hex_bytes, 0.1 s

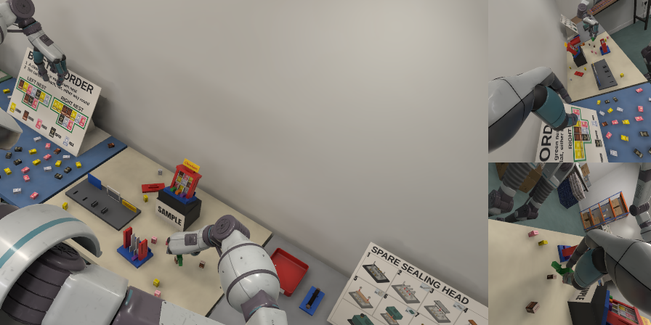R -10 1178 877, -13 88 46, -99 -7 -13, 3, tips 21 40 153, 25 73 155, 9 55 78. L -543 948 1403, 0 100 -1, -96 0 29, 16, tips 22 -32 153, 23 -84 154, 9 -54 93. Base. Camera 1274, 11 66 75, 99 -17 0

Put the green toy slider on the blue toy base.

8BB9217BC8477DD86EFFF800800800800800800800800800800800800800800800DC5800800800800800800800800800800800800
